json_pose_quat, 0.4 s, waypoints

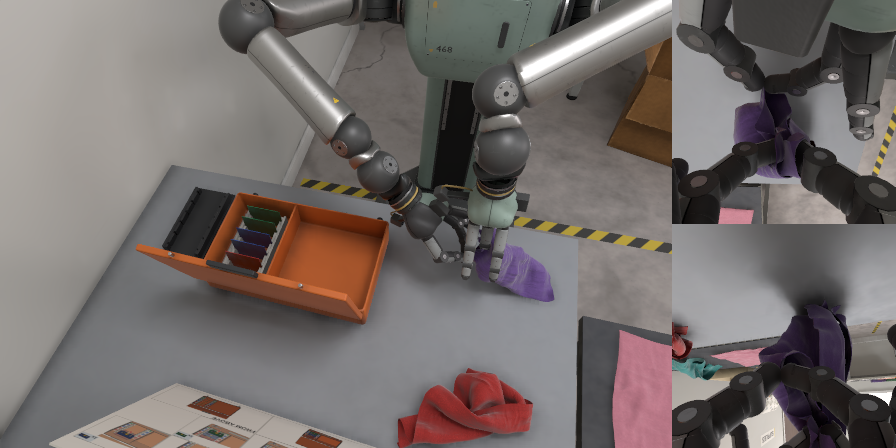R 561 65 109, 17 76 -63, -98 22 0, 0, tips 0 -11 143, 23 77 145, 0 5 143, -23 86 142. L 546 101 157, -1 9 -100, -100 4 1, 0, tips 0 10 143, 23 -87 141, 0 -6 144, -23 -77 145. Base. Camera 1040 26 896, -51 -23 -83, -29 95 -9
{"right": {"position": [0.561, 0.065, 0.109], "rotation": [0.334, -0.565, 0.705, 0.268], "gripper": 0.000, "thumb": [0.000, -0.011, 0.143], "index": [0.023, 0.077, 0.145], "middle": [0.000, 0.005, 0.143], "ring": [-0.023, 0.086, 0.142]}, "left": {"position": [0.546, 0.101, 0.157], "rotation": [0.031, -0.693, 0.719, 0.035], "gripper": 0.000, "thumb": [0.000, 0.010, 0.143], "index": [0.023, -0.087, 0.141], "middle": [0.000, -0.006, 0.144], "ring": [-0.023, -0.077, 0.145]}, "base": [0.000, 0.000, 0.000]}

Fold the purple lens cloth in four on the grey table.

{"right": {"position": [0.560, 0.066, 0.114], "rotation": [0.330, -0.568, 0.705, 0.264], "thumb": [0.000, 0.005, 0.135], "middle": [0.000, -0.016, 0.131], "ring": [-0.023, 0.089, 0.140]}, "left": {"position": [0.546, 0.102, 0.158], "rotation": [0.023, -0.693, 0.720, 0.030], "thumb": [0.000, -0.008, 0.134], "index": [0.023, -0.089, 0.140], "middle": [0.000, 0.018, 0.130]}}
